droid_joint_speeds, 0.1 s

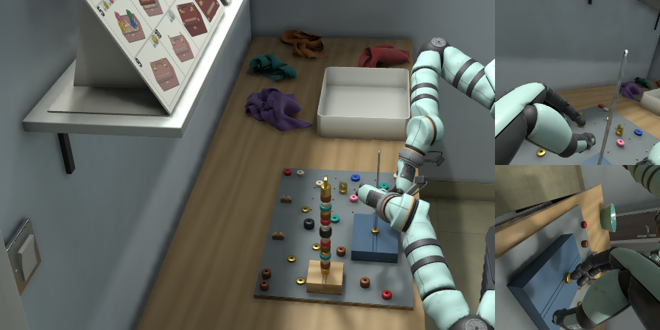R joints 118 70 -93 137 70 -47 26, 472 -52 90, 50 -3 -87, 3 100 -2, 43, tips 13 11 105, 20 67 105, 6 67 105. L joints 66 67 -32 130 78 -47 95, 509 41 187, -9 -83 -55, -96 22 -17, 5, tips 13 -26 104, 13 -52 106, 5 -36 63. Torso joints 99. Base. Camera 516 1463 1176, 17 -83 -54, -98 -16 -5

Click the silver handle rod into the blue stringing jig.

[0.18, 0.10, -0.18, -0.71, 1.69, 0.22, -1.31, 0.47, 0.000, 0.000, 0.000, 0.000, 0.000, 0.000, 0.000, 0.000, 0.000, 0.22, -0.17, -0.49, -0.12, -0.04, -0.51, -0.01, 0.93, 0.000, 0.000, 0.000, 0.000, 0.000, 0.000, 0.000, 0.000, 0.000, -0.006, 0.000, 0.000, 0.00]
